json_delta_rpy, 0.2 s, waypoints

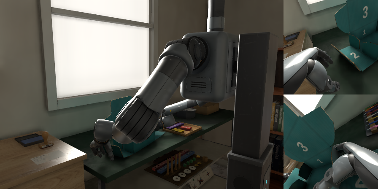R 546 -145 847, -15 97 -20, 98 11 -17, 96, tips 35 -31 113, 31 121 116, 6 117 123, -12 33 67. L 453 224 849, -3 -37 -93, -100 8 0, 57, tips 17 -11 123, 27 -84 124, 6 -84 125, -13 -40 67. Base. Camera -291 869 1296, 63 -76 -16, -77 -63 0

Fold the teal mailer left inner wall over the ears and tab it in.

{"right": {"position": {"x": -6.5, "y": 2.4, "z": -9.3}, "rotation": {"roll": -0.3, "pitch": -2.0, "yaw": -0.1}, "thumb": {"thumb_x": -14.9, "thumb_y": 2.8, "thumb_z": 2.7}, "index": {"index_x": -0.5, "index_y": -2.3, "index_z": 1.4}, "middle": {"middle_x": 0.0, "middle_y": 0.0, "middle_z": -0.1}, "ring": {"ring_x": -0.3, "ring_y": -0.1, "ring_z": 0.0}}, "left": {"position": {"x": 15.0, "y": -31.9, "z": -16.5}, "rotation": {"roll": -5.9, "pitch": -1.2, "yaw": 3.6}, "thumb": {"thumb_x": 0.1, "thumb_y": 0.3, "thumb_z": 0.0}, "index": {"index_x": 0.4, "index_y": 0.2, "index_z": 0.0}, "middle": {"middle_x": 0.0, "middle_y": 0.4, "middle_z": -0.7}, "ring": {"ring_x": 0.0, "ring_y": -0.1, "ring_z": 0.5}}}
